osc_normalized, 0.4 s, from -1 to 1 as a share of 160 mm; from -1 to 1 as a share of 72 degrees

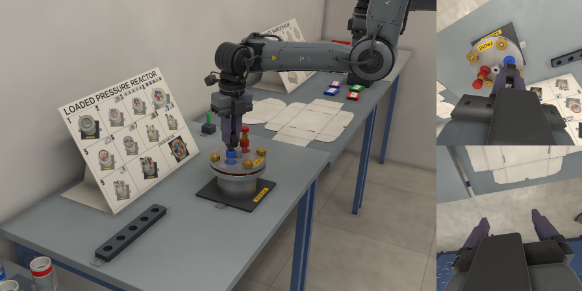R 200 -270 1099, 0 0 -100, 0 -100 0, 94. L 373 352 999, 0 0 -100, 57 82 0, 18. Base. Camera -117 1363 1510, 42 -80 -43, -88 -47 1

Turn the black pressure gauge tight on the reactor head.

[0.000, 0.000, 0.000, 0.000, 0.000, 0.000, -1.00, -0.002, 0.000, -0.003, -0.001, 0.001, -0.151, 1.00, 0.000, 0.000, 0.000]
